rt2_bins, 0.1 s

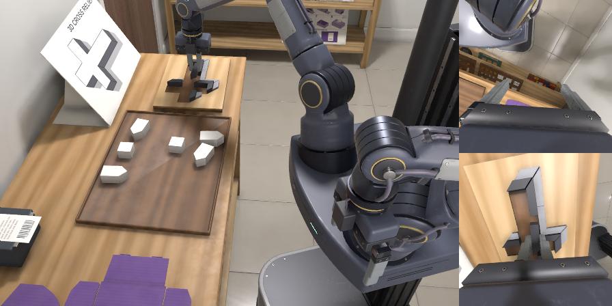R 316 -663 77, 0 0 -100, -91 40 0, 16. L 230 278 296, 0 0 -100, 0 100 0, 110. Base. Camera 534 646 930, -18 -70 -69, -97 26 -1

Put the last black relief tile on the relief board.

0 127 127 127 128 128 130 234 128 128 128 128 128 128 0 128 128 128
